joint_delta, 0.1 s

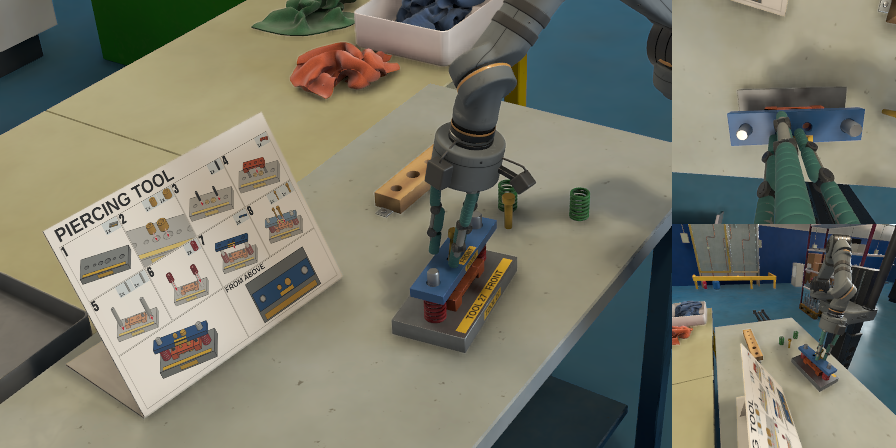R joints 8 -74 37 99 -24 44 13, 423 350 116, 17 6 -98, 76 -64 9, 30. Torso joints 823. Base. Camera -315 1513 1081, 53 -65 -55, -80 -59 -8

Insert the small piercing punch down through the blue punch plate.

R499501496500500504498500 B500500500
